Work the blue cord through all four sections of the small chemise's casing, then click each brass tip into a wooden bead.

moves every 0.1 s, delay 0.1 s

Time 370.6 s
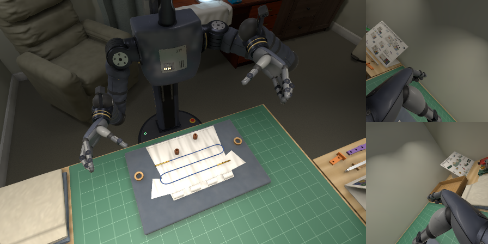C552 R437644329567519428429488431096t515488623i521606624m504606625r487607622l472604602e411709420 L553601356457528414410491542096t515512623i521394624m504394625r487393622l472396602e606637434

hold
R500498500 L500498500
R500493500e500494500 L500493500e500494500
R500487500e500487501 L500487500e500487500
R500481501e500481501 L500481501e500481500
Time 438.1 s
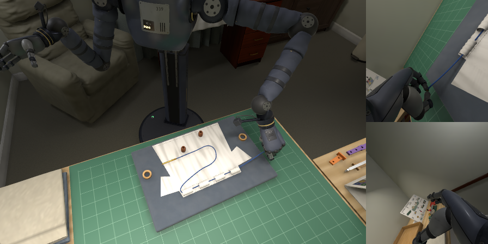C552 R361604389515519403402488482096t515488623i521606624m504606625r487607622l472604602e390669480 L583691356526596506478500598000t518464606i519447608m507456564r490458557l478459552e604597430

L490492518494492505500t501494498
L488491522492490506500i501506497r499499499
L486491523491488507500r500499499
L486491522490486507500
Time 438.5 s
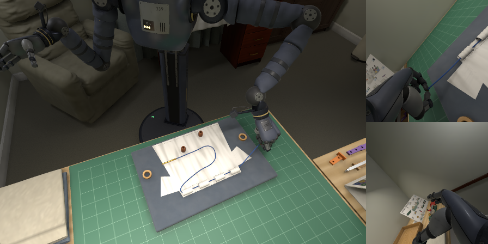C552 R361604389515519403402488483096t515488623i521606624m504606625r487607622l472604602e390669480 L578688364518598498466508594000t518463607i519447608m507455563r490457556l478459551e605592433

L486492520490486507500t501493496i502507496m500500499
L486493519490486508500t501492495i502508495
L486493517490486508500t501490495i502509494
L485494515490486508500t501491495l500499500
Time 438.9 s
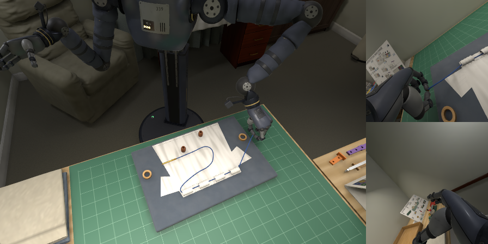C552 R361604389515519403402488483096t515488623i521606624m504606625r487607622l472604602e390669480 L571684372508599486445516582000t518463606i521447608m507455563r490457556l478459551e605589434

L484495514490486508500t501490495i500510494
L483496514490486508500t502489494i502510493
L483496513490486508500t501493496i501507495
L483496512490486507500t501495497i500506496
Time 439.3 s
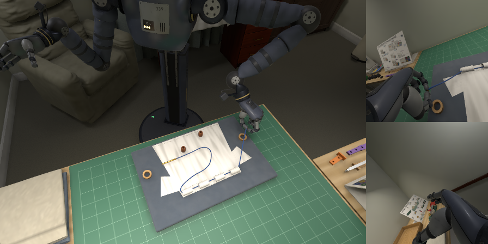C552 R361604389515519403402488482096t515488623i521606624m504606625r487607622l472604602e390669480 L564682378500596471427520565000t518463606i521447608m507455562r490457556l478458551e605593433

L482497511490486507500t501494497
L482497511489486508500t502492496i502507495
L482497511489486508500e492527490
L481497510490486507500i500508494
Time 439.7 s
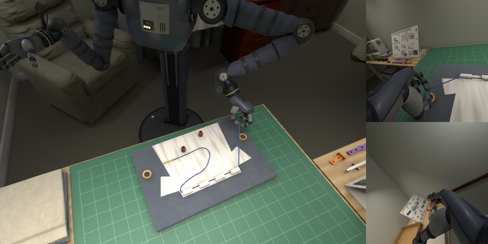C552 R361604389515519403402488482096t515488623i521606624m504606625r487607622l472604602e390669480 L556680383497590456413519545000t518463606i521447608m507455562r490457556l478458551e604602430

L481496509491487507500t501491496i499509494
L481497509491488507500t501490495e489533497
L485498507493490505500i501510494e491533504
L490499505496494503500t502490495i498510493e493525507
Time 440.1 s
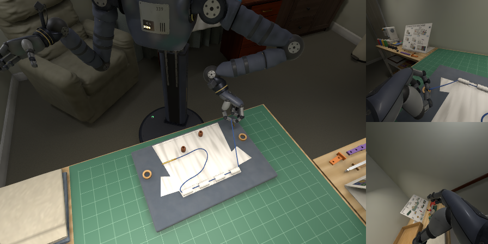C552 R361604389515519403402488482096t515488623i521606624m504606625r487607622l472604602e390669480 L548678386497583444404514525000t517462606i524448608m507455562r490457556l478458551e599615427

L490500503497497503500i497509494e495522511
L486500501497498504500t502493496i501508495e493533525
L492499503497496502500t502494497i501506497e492540543
L499498505497495501500i500506496e490535544
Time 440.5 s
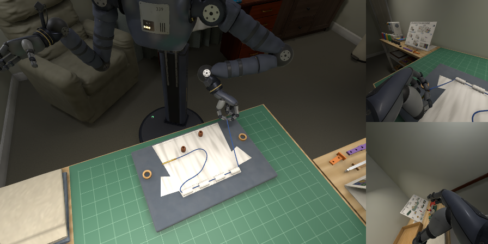C552 R361605389515519403402488482096t515488623i521606624m504606625r487607622l472604602e390669480 L543678387496580440402510519000t516463607i519447609m507455562r490457556l478458551e596628433

L498498505496495501500t502492496i502507496e489527534
L490498505495494503500t502490494i502509494e478535534
L481498507492491505500t502491495i501508495e459550547
L475497511491489505500e447553549
